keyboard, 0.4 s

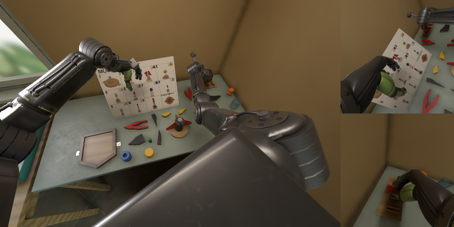R 232 598 694, 0 90 44, 98 -8 16, 0, tips 15 41 124, 28 51 124, 6 54 125, -10 42 56, -22 42 51. L -164 400 436, 0 100 -1, -30 -1 -95, 62, tips 15 -8 125, 24 -85 126, 7 -85 126, -10 -40 66, -22 -39 60. Base. Camera 674, 0 83 55, 100 0 0

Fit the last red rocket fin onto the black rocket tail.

R> r63 s1 thumb 2 0 0
